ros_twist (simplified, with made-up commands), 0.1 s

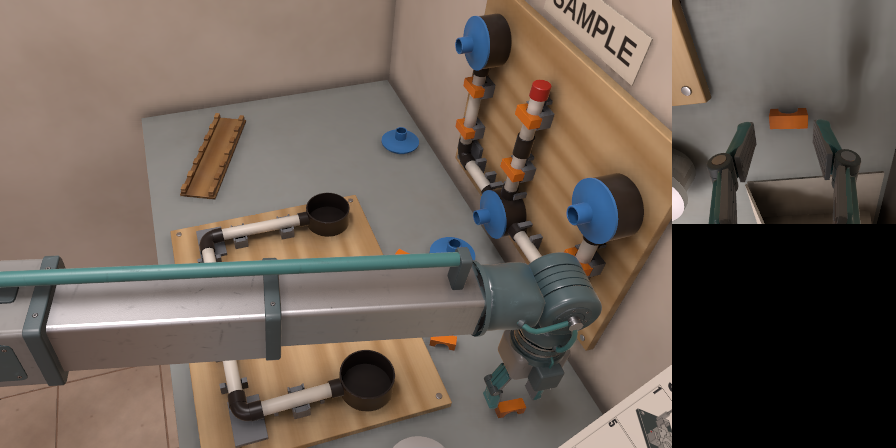R 888 -138 902, 0 0 -100, 100 -7 0, 52. Base. Camera 525 -455 1662, 20 66 -72, 96 -28 1

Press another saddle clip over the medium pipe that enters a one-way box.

twist: {linear: {x: 0.000, y: 0.000, z: 0.000}, angular: {x: 0.00, y: 0.00, z: 0.00}}
gripper: {position: 0.052}
cmd_vel: {linear: {x: 0.000, y: 0.000}, angular: {z: 0.00}}
